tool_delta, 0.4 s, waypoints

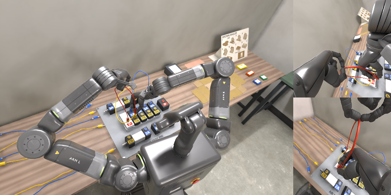R 16 759 553, -12 94 -31, -71 14 69, 9, tips 16 34 124, 23 58 125, 7 58 125, -10 41 57, -21 40 52. L -53 625 593, 6 98 18, -27 19 -94, 0, tips 20 -39 107, 23 -52 108, 7 -45 63, -10 -43 56, -22 -42 51. Base. Camera 1863, 7 76 64, 100 -10 0

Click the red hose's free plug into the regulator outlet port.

R405509474493496495491t501515495i499492497m499490495r499502499l500502498 L537425532500500501501t499491495i497507495m500501501r500501500l501501501 B500500500
